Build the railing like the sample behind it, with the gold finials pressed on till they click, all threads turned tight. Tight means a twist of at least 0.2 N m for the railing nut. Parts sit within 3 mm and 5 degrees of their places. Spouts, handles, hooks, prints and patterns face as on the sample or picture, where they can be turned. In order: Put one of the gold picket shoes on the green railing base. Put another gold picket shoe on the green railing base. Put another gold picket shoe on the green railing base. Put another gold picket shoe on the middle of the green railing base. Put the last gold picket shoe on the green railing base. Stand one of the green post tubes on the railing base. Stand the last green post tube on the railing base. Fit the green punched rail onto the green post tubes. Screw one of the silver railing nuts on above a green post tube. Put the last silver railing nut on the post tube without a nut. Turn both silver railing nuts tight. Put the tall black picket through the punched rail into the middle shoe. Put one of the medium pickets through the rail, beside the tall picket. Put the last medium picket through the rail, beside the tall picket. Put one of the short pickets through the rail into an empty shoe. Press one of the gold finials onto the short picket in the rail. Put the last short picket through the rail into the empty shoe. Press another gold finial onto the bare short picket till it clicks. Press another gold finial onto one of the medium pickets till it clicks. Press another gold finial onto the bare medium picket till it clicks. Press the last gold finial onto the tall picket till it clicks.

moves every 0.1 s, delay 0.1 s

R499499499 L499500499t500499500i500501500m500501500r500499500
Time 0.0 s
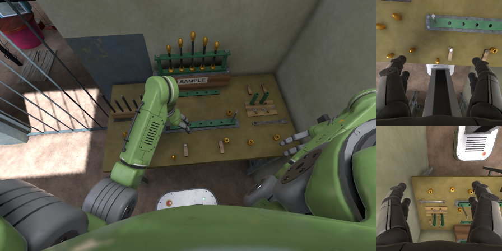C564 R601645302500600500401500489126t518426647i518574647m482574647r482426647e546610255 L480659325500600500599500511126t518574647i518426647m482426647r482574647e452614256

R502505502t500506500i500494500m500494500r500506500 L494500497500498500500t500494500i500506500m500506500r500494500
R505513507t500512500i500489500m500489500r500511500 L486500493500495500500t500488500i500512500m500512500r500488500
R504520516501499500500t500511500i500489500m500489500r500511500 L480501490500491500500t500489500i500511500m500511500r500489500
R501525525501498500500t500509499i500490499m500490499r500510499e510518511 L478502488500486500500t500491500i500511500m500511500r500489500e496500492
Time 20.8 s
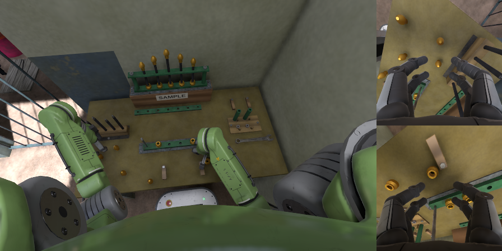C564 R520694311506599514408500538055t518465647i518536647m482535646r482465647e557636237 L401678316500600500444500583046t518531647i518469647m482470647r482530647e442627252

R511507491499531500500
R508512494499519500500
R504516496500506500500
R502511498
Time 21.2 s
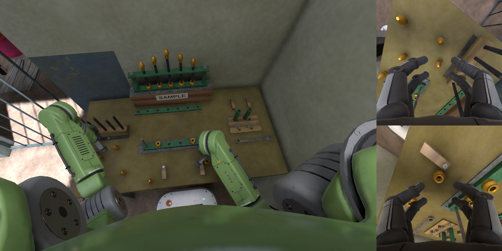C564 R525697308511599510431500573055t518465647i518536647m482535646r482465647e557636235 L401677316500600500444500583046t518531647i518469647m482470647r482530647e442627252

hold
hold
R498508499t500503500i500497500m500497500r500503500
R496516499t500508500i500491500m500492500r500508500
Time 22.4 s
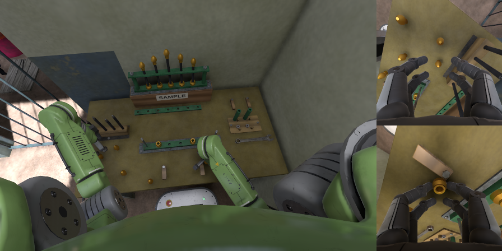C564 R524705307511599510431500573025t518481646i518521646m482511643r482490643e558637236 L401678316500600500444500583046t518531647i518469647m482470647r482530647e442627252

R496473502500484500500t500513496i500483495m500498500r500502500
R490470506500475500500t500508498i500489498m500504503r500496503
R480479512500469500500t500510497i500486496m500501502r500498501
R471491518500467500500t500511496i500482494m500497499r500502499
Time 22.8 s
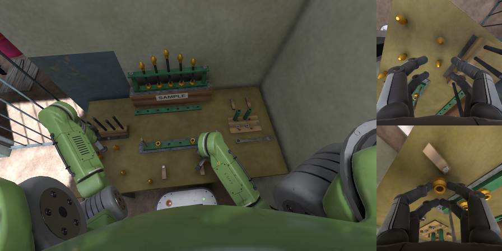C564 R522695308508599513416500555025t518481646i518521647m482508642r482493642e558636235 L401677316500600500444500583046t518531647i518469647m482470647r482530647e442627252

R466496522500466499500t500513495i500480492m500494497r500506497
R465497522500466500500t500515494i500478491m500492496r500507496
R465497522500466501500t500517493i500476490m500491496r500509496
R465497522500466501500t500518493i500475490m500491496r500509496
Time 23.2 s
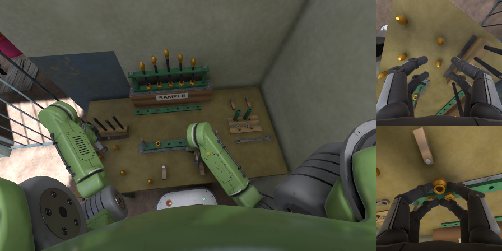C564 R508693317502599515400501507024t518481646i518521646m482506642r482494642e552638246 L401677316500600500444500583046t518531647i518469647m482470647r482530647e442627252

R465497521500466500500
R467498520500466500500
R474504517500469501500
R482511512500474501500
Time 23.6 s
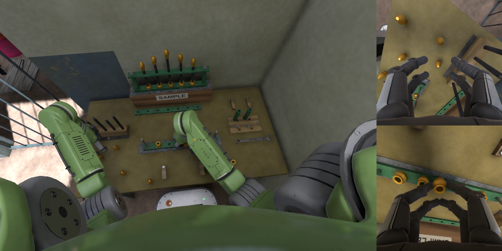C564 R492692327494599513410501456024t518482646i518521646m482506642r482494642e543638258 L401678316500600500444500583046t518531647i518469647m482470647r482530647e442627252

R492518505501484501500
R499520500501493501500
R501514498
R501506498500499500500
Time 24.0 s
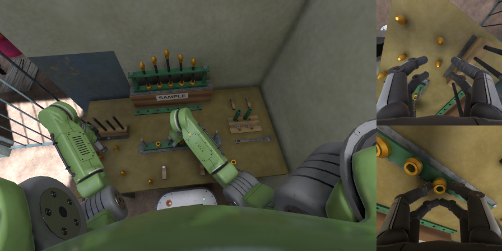C564 R487699331490599511425500434024t518482646i518521646m482506642r482494642e540638262 L401678316500600500444500583046t518531647i518469647m482470647r482530647e443627252

hold
hold
R502501498
R503500497
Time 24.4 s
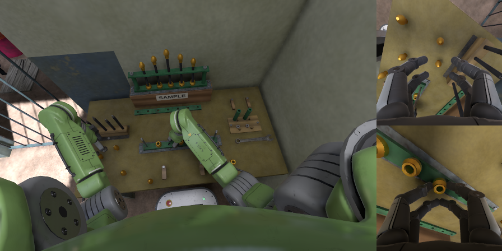C564 R487700331490599511426500433023t518481646i518521646m482506642r482494642e540638263 L401678316500600500444500583046t518531647i518469647m482470647r482530647e442627252

hold
R503501497
R502502497t500514494i500479492m500494497r500505497
Rt500516493i500476490m500492496r500508496
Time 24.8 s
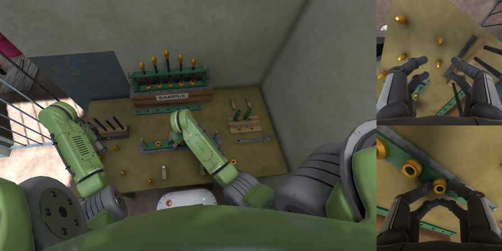C564 R487700330490599511426500433023t518481646i518521646m482506642r482494642e540638262 L401678316500600500444500583046t518531647i518469647m482470647r482530647e443627252

Rt500517493i500475490m500491496r500509496
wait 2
R502503499t500509497i500487496m500495498r500504498
Rt500499500i500499500m500499500r500500499
R502504498i500501500m500501500r500499500
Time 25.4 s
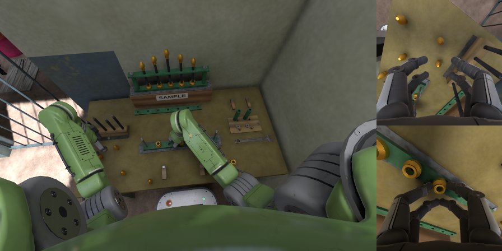C564 R487700330490599511426500433024t518481646i518521646m482506642r482494642e540639262 L401678316500600500444500583046t518531647i518469647m482470647r482530647e442627252

Rt500499500i500502500m500502500r500499500
Rt500498500i500502500m500502500r500498500
R502501498500501500500t500497500i500503500m500503500r500497500
R502492498501503501500t500490501i500510501m500514503r500486503
R504481497502507502500t500483501i500517501m500522504r500478504
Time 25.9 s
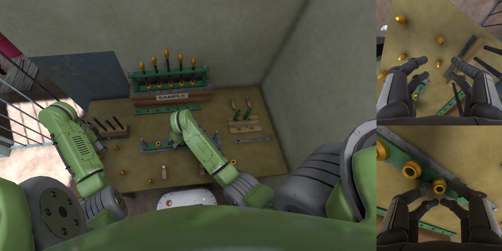C564 R488700330491599511425500434031t518477646i518524646m482510642r482490642e540638262 L401678316500600500444500583046t518531647i518469647m482470647r482530647e443627252

R513474493504517503500t500488500i500513500m500521503r500478503
R524474489507527504500t500495500i500505500m500515502r500485502
R532483486509532504500
R538494483509533504500
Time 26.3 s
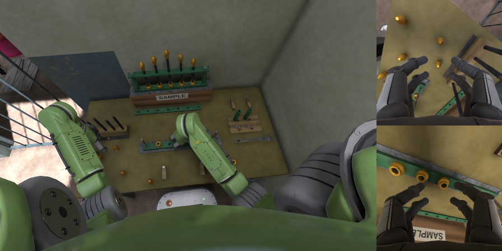C564 R495690327490597522409500459057t518464647i518537646m482533646r482467646e546638254 L401678316500600500444500583046t518531647i518469647m482470647r482530647e443627252

R540501482510533503500i500499500m500502500r500498500
R539502483510533501500
R539503483510533499500
R538503483510533498500
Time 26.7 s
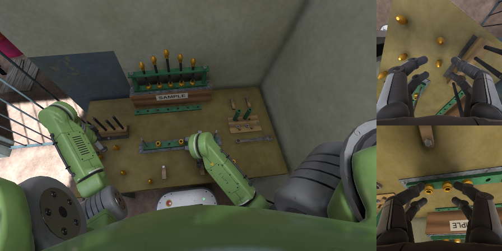C564 R512690320503592538400500508056t518464647i518536647m482535647r482465646e559637239 L401677316500600500444500583046t518531647i518469647m482470647r482530647e442627252

R538503484509533497500
R538503484509533496500
R538503484509534495500
R538503484508534493500
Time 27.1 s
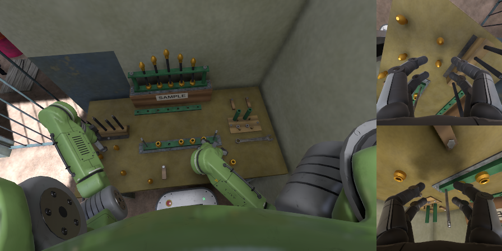C564 R529691313528586543416499555056t518464647i518536647m482535647r482465646e568634234 L401677316500600500444500583046t518531647i518469647m482470647r482530647e442627252

R538503484506533492500
R537504485506533492500
R535506487505532492500
R530508488503528492500
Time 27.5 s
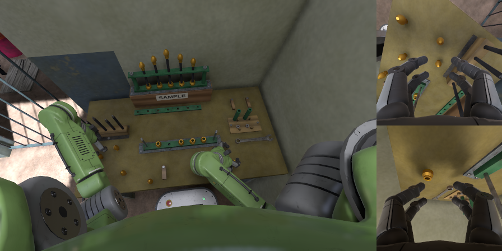C564 R547692306556577531453499588056t518464647i518536647m482535647r482464646e568635234 L401677316500600500444500583046t518531647i518469647m482470647r482530647e442627252

R518513492501517495500
R507517496500506498500
R502512499
R501504499
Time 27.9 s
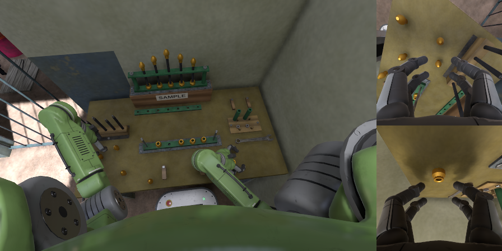C564 R554698303566573519472500596056t518464647i518536647m482535647r482464646e563637235 L401677316500600500444500583046t518531647i518469647m482470647r482530647e442627252

hold
hold
R503508501t500503500i500497500m500497500r500503500
R505516502t500509500i500492500m500492500r500508500
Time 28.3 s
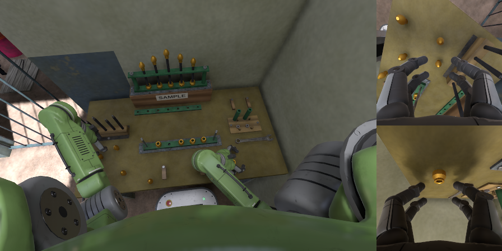C564 R554698303566573519472500596056t518464647i518536647m482535647r482465646e563637235 L401677316500600500444500583046t518531647i518469647m482470647r482530647e442627252

R503514501t500512500i500488500m500488500r500512500
R501508499t500513500i500488500m500488500r500512500
R501504499t500512500i500488500m500488500r500512500
R501503498499500501500t501506500i500489500m500495500r500505500
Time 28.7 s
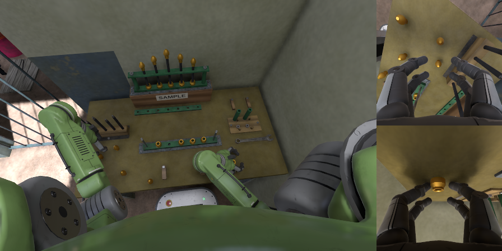C564 R555703304566573520472499596033t518478647i518527647m482523647r482477647e563638235 L401678316500600500444500583046t518531647i518469647m482470647r482530647e442627252

Rt501499499i500494500m500494500r500505500
R502502497i500493499r500504500
R501495497t500508497i500489496m500491497r500508497
R498485498498499499500t500517495i500479492m500484493r500516493
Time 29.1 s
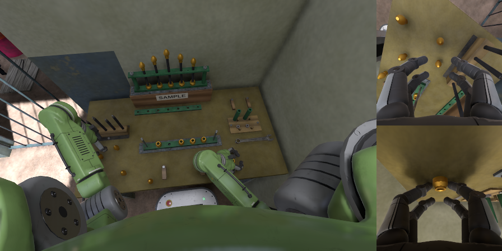C564 R555703304565574520472499596027t519479646i518522647m482516647r482484647e563637235 L401678316500600500444500583046t518531647i518469647m482470647r482530647e442627252

R486479503499497499500t500519494i500479492m500482492r500518492
R474480507500495500500t500511497i500486495m500495498r500505498
R463486511500493500500t500512496i500483494m500497499r500503499
R456492513500493500500t500513495i500481493m500495498r500504498
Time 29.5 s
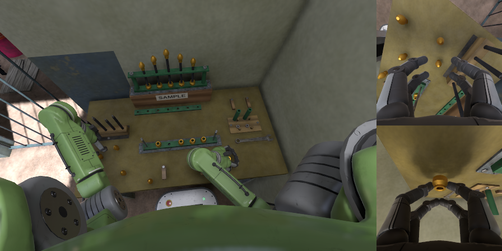C564 R547695306564573523466500594023t519483647i518521647m482506643r482493642e562637238 L401677316500600500444500583046t518531647i518469647m482470647r482530647e442627252

R452495513500493500500t500514494m500494497r500506497
R452496513500493500500t500515494i500480492m500493497r500507497
R452496513500493500500
R452496514500492501500m500494497e468497521 Le500501500
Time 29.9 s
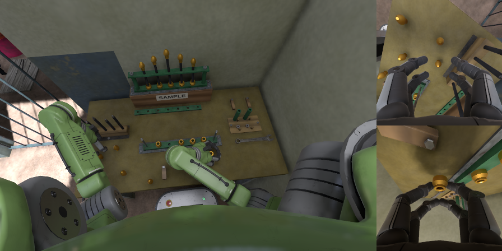C564 R526693312562573530456500590022t519483647i518521646m482506642r482494642e553639250 L401678316500600500444500583046t518531647i518469647m482470647r482530647e442627252

R453496513500492501500t500514494i500481493r500506497
R453496513500492501500r500505498
R453495513500492501500
R453495513499492501500
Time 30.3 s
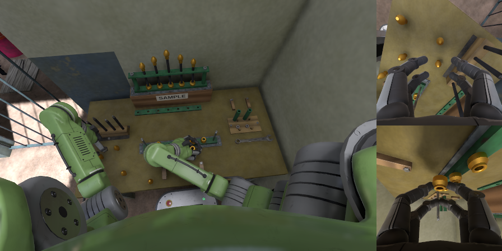C564 R502692320557573538445500583022t519483646i518521646m482506642r482493642e534639261 L401678316500600500444500583046t518531647i518469647m482470647r482530647e442628252

R453496513500492501500
R455497512500493501500
R462504510500493501500
R472512507500494501500
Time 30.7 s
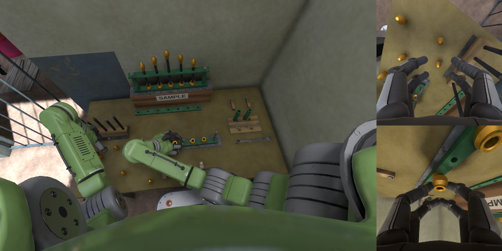C564 R484691325554573543437501578022t519483646i518521646m482506642r482493642e522636266 L401678316500600500444500583046t518531647i518469647m482470647r482530647e443628252

R485518504
R495519501500498502500
R501514499
R502506499
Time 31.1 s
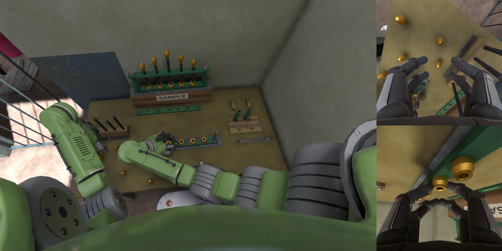C564 R478699327551573545433500575022t519483646i518521646m482506642r482493642e514635268 L401678316500600500444500583046t518531647i518469647m482470647r482530647e443628252

Rt500512495i500483494m500496498r500504498
Rt500515495i500479493m500493497r500507497
Rt501515494i500478492m500492496r500508496
hold
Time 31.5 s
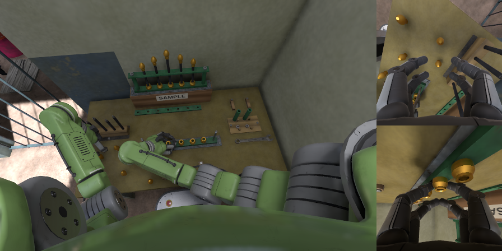C564 R477699327550574546433500574022t518483646i518522646m482506642r482494642e514635269 L401678316500600500444500583046t518531647i518469647m482470647r482530647e442628252

Rt501515494i500480493m500493497r500507497
R504501499
R506500500
R506500500
R506501500
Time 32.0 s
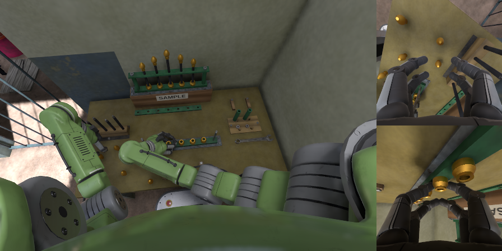C564 R478699327550574545433500574022t518484646i518522647m482506642r482494642e515635268 L401678316500600500444500583046t518531647i518469647m482470647r482530647e443628252

R505502500t500513495i499481493m500494497r500506497
hold
R504502499
hold
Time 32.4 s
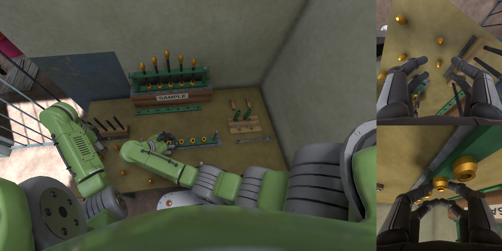C564 R478699328550574545433500574022t519484646i518522647m482506642r482494642e516635269 L401678316500600500444500583046t518531647i518469647m482470647r482530647e443628252

hold
R505501500
R506500500
R506500499
R505501499
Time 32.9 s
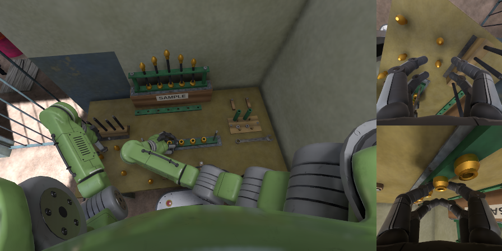C564 R479699328550574545433500574022t519484646i518523647m482506642r482494642e516636268 L401678316500600500444500583046t518531647i518469647m482470647r482530647e443628252

hold
R503502499
R503502499500500499500
hold
hold
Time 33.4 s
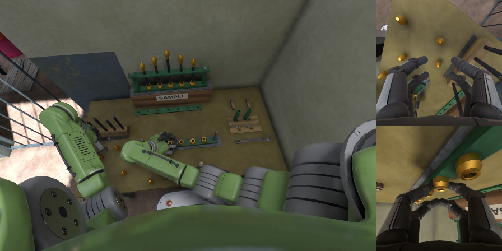C564 R479699328550573545433500574022t518485646i518523647m482506642r482494642e517636268 L401678316500600500444500583046t518531647i518469647m482470647r482530647e443628252

R503502499t500506498i500490498m500497499r500503499
R503503499t500501500i500500501m500499500r500501500
Rt500499500i500501500m500501500r500499500
Rt500498500i500501500m500502500r500498500
Rt500497500i500501499m500502500r500498500
R503500500t501496501i500502500m500503500r500497500
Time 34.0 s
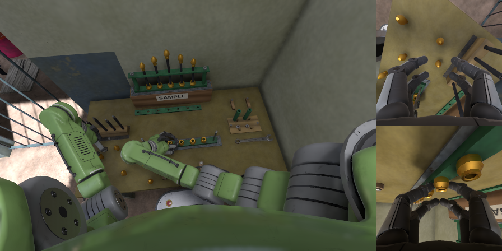C564 R479699328551573545433500574026t518484645i518526647m482508643r482492643e516636268 L401678316500600500444500583046t518531647i518469647m482470647r482530647e443628252

R503491500500500500500t501489501i500508499m500514502r500487502
R504480500499499501500t501482501i500512499m500520503r500481503
R510468503497496503500t500488501i500508500m500518503r500483503
R518463507496493505500t500495500i500502500m500511502r500489502
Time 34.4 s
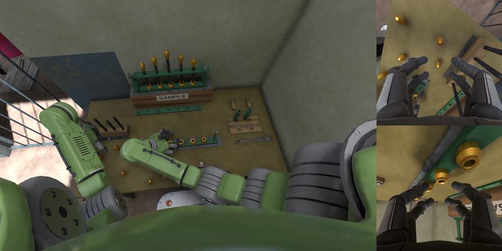C564 R481693328549575545432500573049t519470646i518534646m482523645r482478645e518636267 L401678316500600500444500583046t518531647i518469647m482470647r482530647e443628252

R530467513495491506500i500498500m500506501r500494501
R540476518494490505500t500501500i500496500
R546486521493490505500r500498500
R547492522493491505500
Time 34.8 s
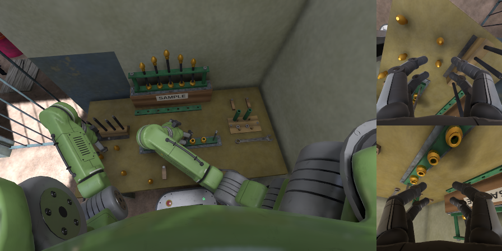C564 R494681334535583544422500563049t519468647i518533647m482531647r482470646e532638264 L401678316500600500444500583046t518531647i518469647m482470647r482530647e442628252

R548494522493491504500
R548495522493490504500i500499500
R547495522493490504500
R547495522493491504500
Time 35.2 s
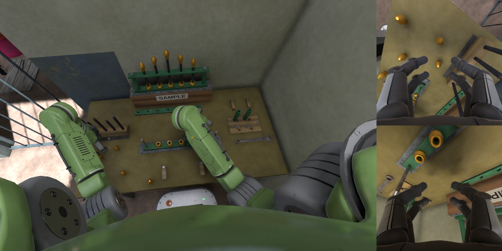C564 R514679344522590538414500550048t519469647i518532647m482531647r482469646e543639259 L401678316500600500444500583046t518531647i518469647m482470647r482530647e442628252

R547496521493491503500
R547495522493490503500
R547495523492490503500
R547496522492491502500
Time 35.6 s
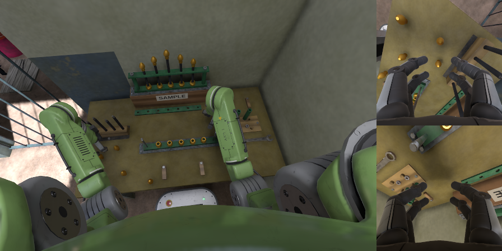C564 R535677354511595529407500537047t519469647i518532647m482531647r482469646e544638262 L401678316500600500444500583046t518531647i518469647m482470647r482530647e442628252

R546495522492491502500
R545495521492491502500
R539498518493492501500
R531503514494493500500
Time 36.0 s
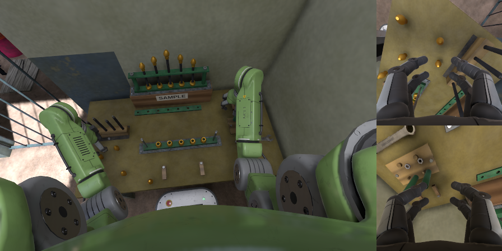C564 R554676363504598518403499524047t519469647i518532647m482531647r482469646e546634275 L401678316500600500444500583046t518531647i518469647m482470647r482530647e442628252

R517510508
R506514502
R501510499
hold
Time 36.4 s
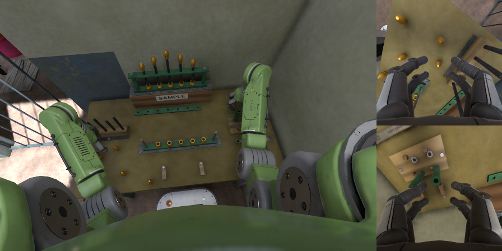C564 R561681366503599514402500519047t519469647i518532647m482531647r482469646e549632282 L401678315500600500444500583046t518531647i518469647m482470647r482530647e442628251

hold
hold
R502503497500499500500t500503500i500497500m500497500r500502500
R504507495t500505500i500495500m500495500r500505500
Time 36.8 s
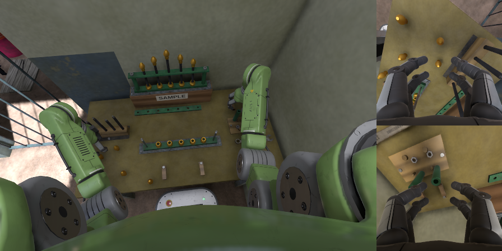C564 R561681367503599515402500519047t519469647i518531647m482531647r482469646e549633282 L401678316500600500444500583046t518531647i518469647m482470647r482530647e442628252

R503508496i500495500
R502508497t500503499i500496499m500496499r500504499
R501508498t500508498i500488497m500488497r500511497
R500507499t500501500i500499500m500499500r500501500
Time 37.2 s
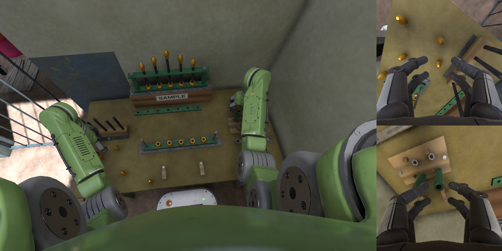C564 R562685365503599514402500518036t519474646i518526646m482525646r482474646e549634281 L401678316500600500444500583046t518531647i518469647m482470647r482530647e442628252

R500504500t500498501m500503501
R500503499
Rr500498501
hold
